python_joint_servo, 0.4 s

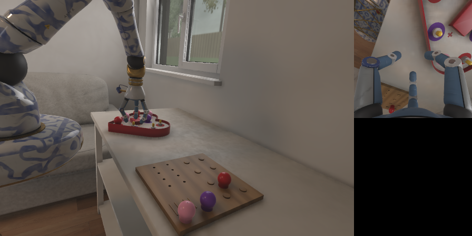R joints 2 38 43 112 -36 44 48, 425 225 100, 0 1 -100, 97 23 0, 57, tips 0 -37 146, 31 18 146, -32 18 146. Torso joints 534. Camera 287 -603 352, 36 89 -27, 93 -36 8
arm.servo_j([0.043, 0.663, 0.743, 1.957, -0.627, 0.760, 0.832])
arm.gripper.move(0.057)
arm.move_thumb(0.000, -0.037, 0.146)
arm.move_index(0.031, 0.018, 0.146)
arm.move_middle(-0.032, 0.018, 0.146)
torso.move(0.534)

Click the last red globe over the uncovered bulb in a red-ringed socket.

arm.servo_j([0.284, 0.663, 0.742, 1.952, -0.631, 0.769, 0.593])
torso.move(0.533)
